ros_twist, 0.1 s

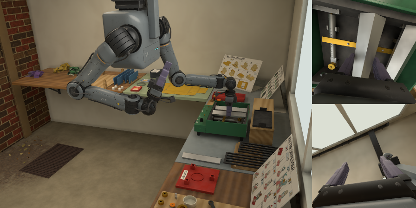R 233 -201 598, 45 2 89, -19 98 7, 94. L 437 478 118, 1 0 -100, 0 100 0, 55. Base. Camera 630 -1357 932, -34 86 -38, 94 35 -5

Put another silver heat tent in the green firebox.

right_twist: {linear: {x: 0.000, y: 0.000, z: 0.000}, angular: {x: 0.00, y: 0.00, z: 0.00}}
right_gripper: {position: 0.094}
left_twist: {linear: {x: 0.000, y: -0.001, z: -0.007}, angular: {x: 0.05, y: 0.01, z: -0.02}}
left_gripper: {position: 0.046}
cmd_vel: {linear: {x: 0.000, y: 0.000}, angular: {z: 0.00}}
